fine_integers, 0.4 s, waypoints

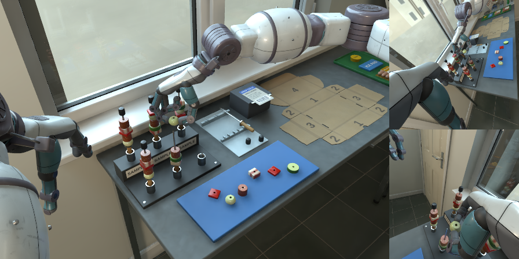R 756 40 1006, -17 30 -94, 88 47 -1, 11, tips 24 35 134, 26 78 135, 9 55 79. L 693 384 1117, 0 0 -100, -54 84 0, 119, tips 22 14 152, 30 -130 154, 6 -130 154. Base. Camera 207 548 1576, 53 -57 -62, -75 -66 -3
75632,3976,100584,-14565,-24273,-2459,1142,2403,3469,13351,2627,7775,13542,883,5527,7851,69335,38377,111717,8795,-30132,-8,11900,2152,1355,15194,2991,-12968,15357,582,-13019,15446,0,0,0

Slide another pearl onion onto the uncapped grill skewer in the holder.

74675,5579,100243,-14559,-24281,-2451,0,2422,3887,13188,2728,7153,13306,883,5529,7841,69367,38332,111682,8795,-30132,-6,11900,2152,1355,15194,2991,-12968,15357,582,-13019,15446,38,58,1
